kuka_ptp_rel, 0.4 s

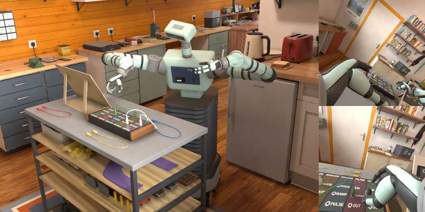R joints 103 80 -69 113 81 -92 145, 632 -252 156, 44 29 -85, 68 -72 11, 11, tips 15 23 90, 14 56 92, 5 36 62. L joints 53 88 -4 115 130 -46 88, 515 187 301, -3 -98 -17, -99 0 13, 81, tips 13 10 103, 18 -89 104, 3 -89 105. Torso joints 110. Base. Camera 2206 635 748, -87 -35 -35, -36 93 -4

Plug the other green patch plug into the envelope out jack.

R: PTP_REL {A1 12.21, A2 -12.38, A3 -8.00, A4 -6.88, A5 23.07, A6 -26.39, A7 12.07}
L: PTP_REL {A1 -0.07, A2 0.11, A3 0.11, A4 0.14, A5 -0.02, A6 0.08, A7 0.09}
